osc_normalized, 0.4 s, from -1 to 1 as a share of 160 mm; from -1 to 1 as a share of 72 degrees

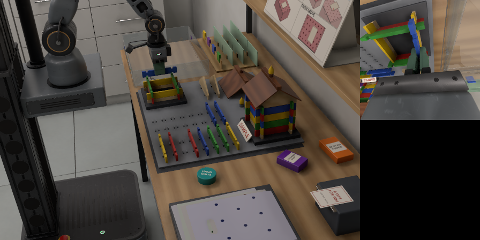R 388 -14 97, 0 0 -100, -1 100 0, 5. Base. Camera 224 -1614 890, 12 84 -53, 98 -18 -7

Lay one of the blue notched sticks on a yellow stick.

[-0.006, -0.006, -0.050, 0.000, 0.000, 0.000, 0.99, 0.000, 0.000, 0.000]
